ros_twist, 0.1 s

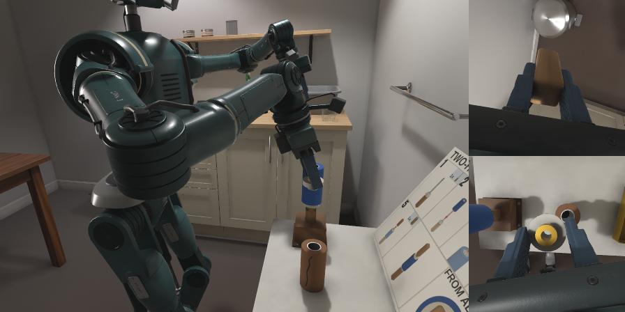R 458 -213 1045, 33 3 -94, 10 -99 0, 41. L 473 163 1149, 32 -5 -95, -93 18 -32, 27. Base. Camera 365 -767 1291, -11 94 -34, 99 10 -4

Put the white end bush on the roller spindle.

right_twist: {linear: {x: -0.011, y: 0.117, z: 0.103}, angular: {x: 0.00, y: -0.02, z: 0.48}}
right_gripper: {position: 0.035}
left_twist: {linear: {x: 0.000, y: 0.000, z: 0.000}, angular: {x: 0.00, y: 0.00, z: 0.00}}
left_gripper: {position: 0.017}
cmd_vel: {linear: {x: 0.000, y: 0.000}, angular: {z: 0.00}}
